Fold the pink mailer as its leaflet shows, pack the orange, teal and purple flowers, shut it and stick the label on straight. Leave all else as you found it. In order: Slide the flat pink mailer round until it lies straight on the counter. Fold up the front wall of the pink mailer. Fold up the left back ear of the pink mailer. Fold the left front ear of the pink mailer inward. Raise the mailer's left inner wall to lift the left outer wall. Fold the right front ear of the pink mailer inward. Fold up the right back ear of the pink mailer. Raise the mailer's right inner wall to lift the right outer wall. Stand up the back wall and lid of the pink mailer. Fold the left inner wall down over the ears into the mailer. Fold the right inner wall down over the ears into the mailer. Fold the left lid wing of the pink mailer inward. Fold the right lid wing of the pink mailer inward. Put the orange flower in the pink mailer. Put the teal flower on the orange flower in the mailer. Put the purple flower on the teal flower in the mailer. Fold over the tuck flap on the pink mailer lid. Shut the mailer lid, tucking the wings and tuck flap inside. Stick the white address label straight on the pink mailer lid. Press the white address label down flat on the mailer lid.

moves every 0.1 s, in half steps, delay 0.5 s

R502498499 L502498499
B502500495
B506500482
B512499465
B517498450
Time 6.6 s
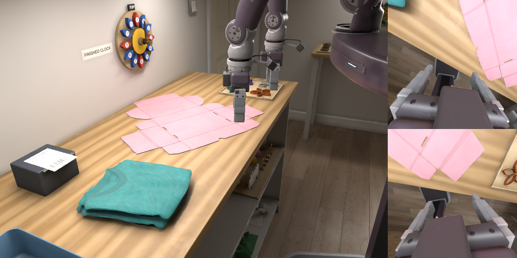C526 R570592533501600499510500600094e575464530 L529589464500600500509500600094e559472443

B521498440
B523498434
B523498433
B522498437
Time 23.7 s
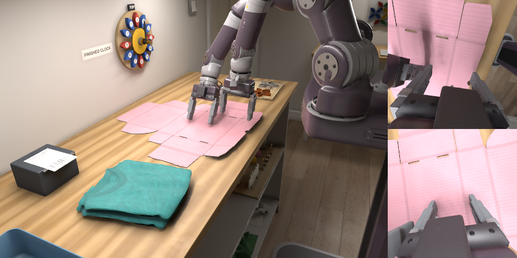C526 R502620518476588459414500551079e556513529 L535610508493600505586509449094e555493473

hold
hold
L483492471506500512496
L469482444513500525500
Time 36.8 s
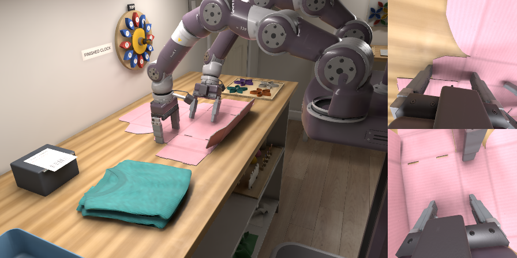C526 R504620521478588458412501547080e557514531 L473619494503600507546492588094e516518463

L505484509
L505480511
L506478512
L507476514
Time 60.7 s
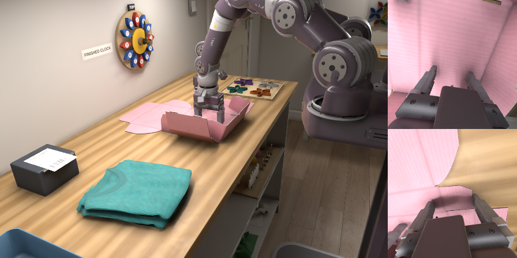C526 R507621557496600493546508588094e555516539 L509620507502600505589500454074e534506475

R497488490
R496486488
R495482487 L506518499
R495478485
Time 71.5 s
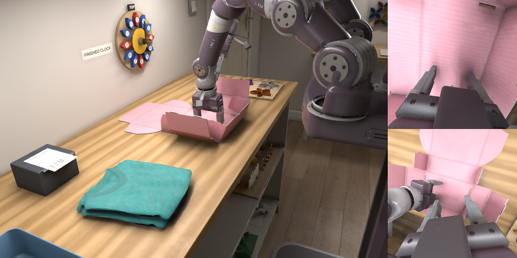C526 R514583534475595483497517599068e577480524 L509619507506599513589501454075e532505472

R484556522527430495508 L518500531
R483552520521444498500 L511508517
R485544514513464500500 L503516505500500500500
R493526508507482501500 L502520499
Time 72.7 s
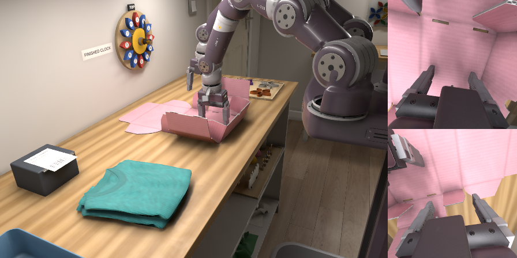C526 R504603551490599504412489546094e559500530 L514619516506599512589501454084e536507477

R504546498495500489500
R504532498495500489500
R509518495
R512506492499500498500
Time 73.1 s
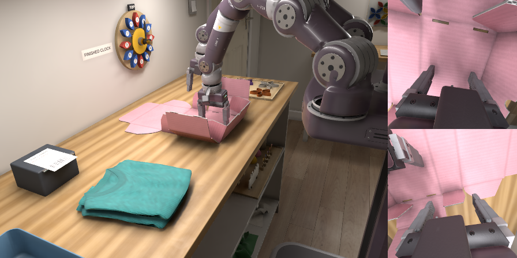C526 R504604551491599504412490546094e559501530 L514619516506599512589501454084e536507477

R515498490
R518496491
R520494490
R523490488498500496500
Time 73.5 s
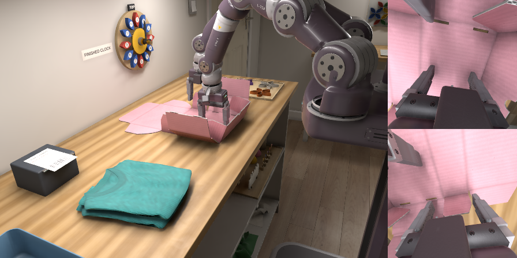C526 R505613551498600501411498546094e555509532 L514619516506599512589500454084e536507477

R526486485496500493500
R528482484
R532480484495500491500
R539480480494502488500
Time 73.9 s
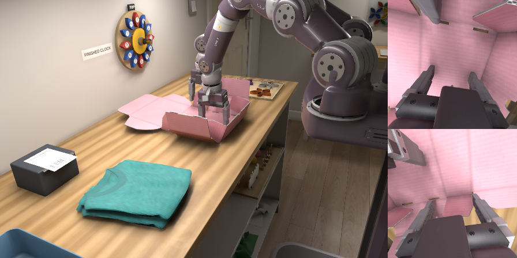C526 R507613550497600502411497546094e555507531 L514619516506599512589500454084e536507477

R545482477493502486500
R549484473492500484500
R551488472491500482500
R551494472490500480500
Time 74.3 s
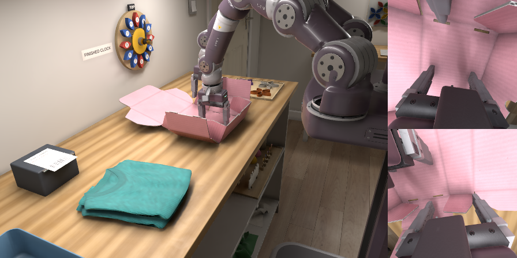C526 R510608548498600501411497546094e558502530 L515619516506599512589500453084e537507477

R550502475487500479500
R546508477488500481500
R537514481491500482500
R530516485493500486493
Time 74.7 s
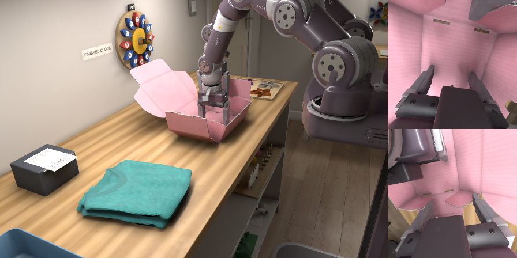C526 R518602544504600498412504546094e561496528 L515619516506599512588500453084e536507477

R518518491498500496500
R507520496502502504486
R504518498502502504500
R500516500501500502486
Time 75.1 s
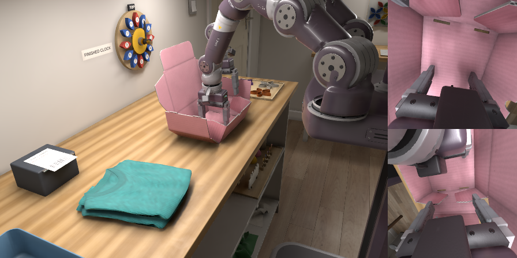C526 R527601539514599492412516546094e563494528 L515619516506599512588501453084e536507477

R496516502502500504500
R496518502504500507492
R496520502506500512500
R500518500507500514494
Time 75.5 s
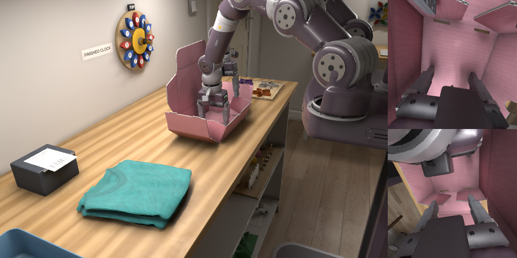C526 R528603538512599494412514546074e564493527 L515619516506599512588501453084e536507477

R502520495505500509500
R503518492
R505518493
hold
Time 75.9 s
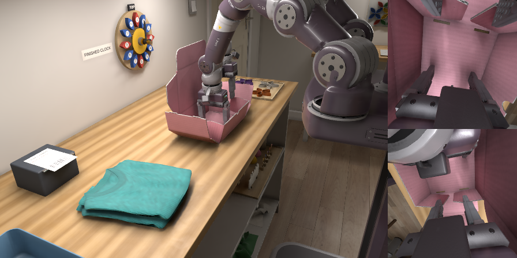C526 R527604539505600497412506546049e564493527 L515619516506599512588501453084e536507477

hold
L499482494502500499497
L498444487502496499494
L494414488504482507500
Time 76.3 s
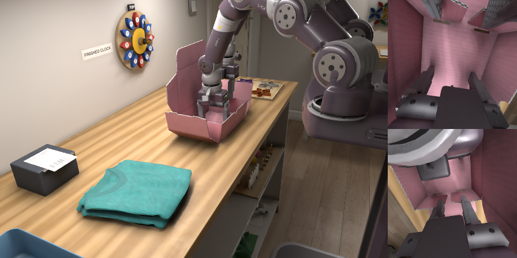C526 R526605539498600501411498546042e565491525 L515619516506599512588501453084e536507477

L493412481507468514497
L485420465510454520500
L473436446512444523497
L464458433516442519500
L460474426522444513496
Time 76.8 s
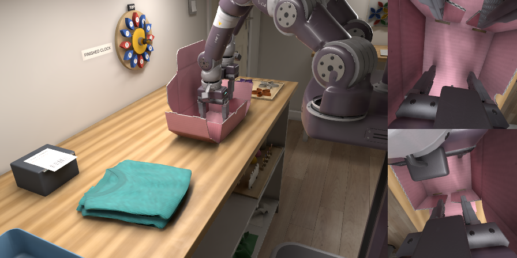C526 R526605539499600501411499546042e566491525 L514614515506599512589500454078e537502475

L462484434521454510500
Re491510505 L468486445517462507500e503490458
L471488452516466505497
L466478446520460508500
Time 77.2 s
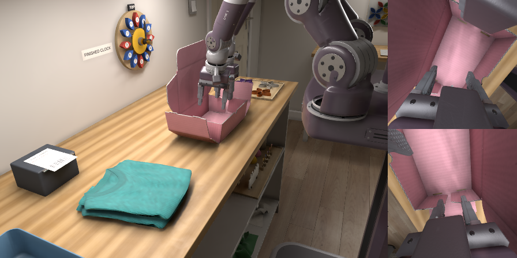C526 R526605539499600501411498546042e566491525 L511598508487597518598515485072e545487465

L457466437522452509497
Re491510505 L451460433525448510500e577540405
Re489510505 L447458435527446509496e593556401
L453466438529450508500e571546424
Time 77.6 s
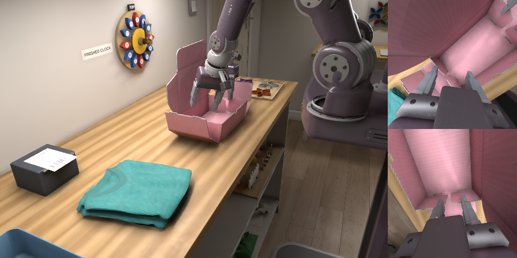C526 R526605539499600501411499546042e566491525 L503593494472592526595522523068e546481454

Re488508504 L464482442523458506500e527520460
L474496457513472503500e496500488
L477502467508480503500e488496495
Re493508504 L478500469509480504500e485494496
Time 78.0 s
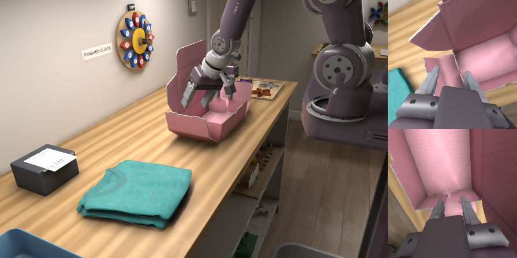C526 R526605539499600501411499546042e566491525 L495587483459586529582521553062e549479444

L474500462513480503497e479496495
Re493510504 L460502444516478501500e464494487
L455522442521484498503
L462558461530498489500
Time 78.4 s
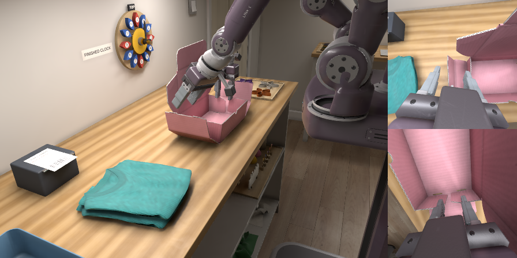C526 R526605539499600501411499546042e565490526 L487582473447579529562513577058e558484434

L480566483529506486500
L496538496515506490500
L500510500504502498500
hold
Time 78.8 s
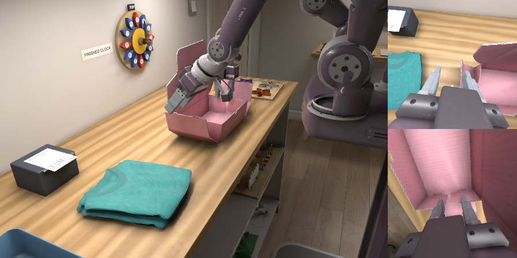C526 R526605539499600501411498546042e565490526 L481582464441576528549506587055e553483433

hold
hold
hold
L516508537521506487506
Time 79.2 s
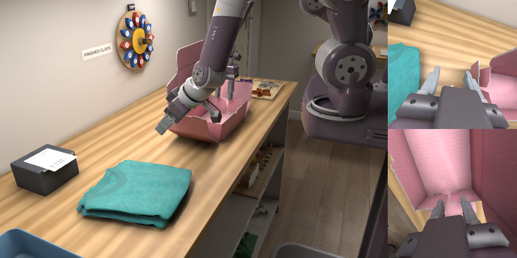C526 R526605539499600501411499547042e565490526 L475593458447574542550487586058e536488429

L532518571539510476512
L534524577543510474500
L534522568541510475500
L536520562537508477500
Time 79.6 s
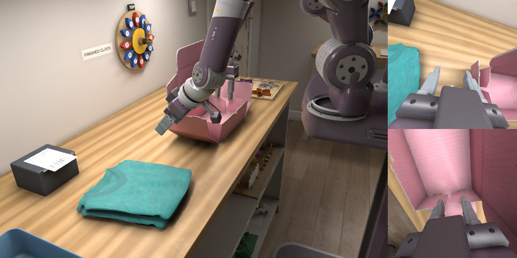C526 R526605539499600501411498547042e565490525 L475593458447574542550487586058e536489429

L535518561534506478500
L538512562528504484500
L538504562520502490494
L536500558503502496500
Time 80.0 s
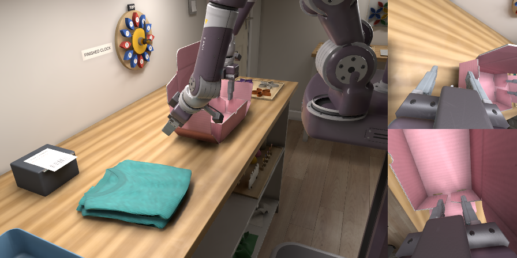C526 R526605539499600501411499546042e565490525 L481597471461568563550459576070e529493430

L533502553488504504496
L524510539478506509500
L515520526474508511492
L506526512472508512500
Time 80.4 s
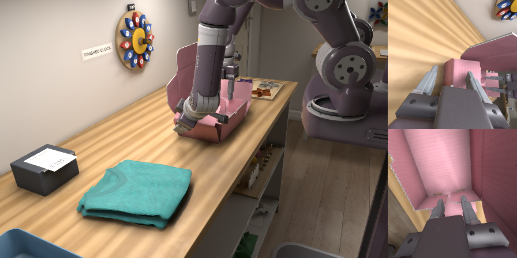C526 R526605539499600501411499546042e565490526 L488600484472556578545436562070e522501434

L503532501471506514488
L498534496470504515500
L499534494468502516494
L498530492467498519495
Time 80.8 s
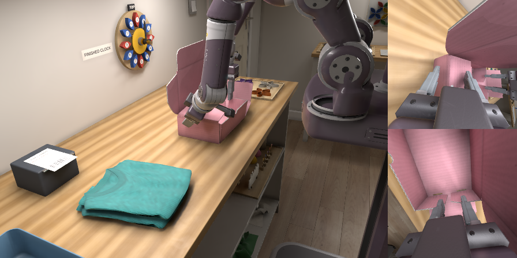C526 R526605539499600501411498546042e565490525 L493602494472562573549443566052e526500443

L502532495467496519500
L505528497475494513500
L504522498485492505496
L498518496488492506500
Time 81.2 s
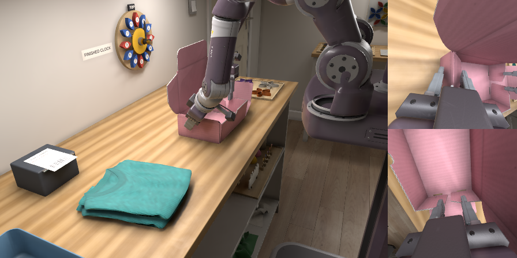C526 R526605539499600501411499546042e565490525 L494608494468573560557465575036e530500449

L496514496486490507491
L494508492484486508500
L490498489485484510489
L489496488484484513500
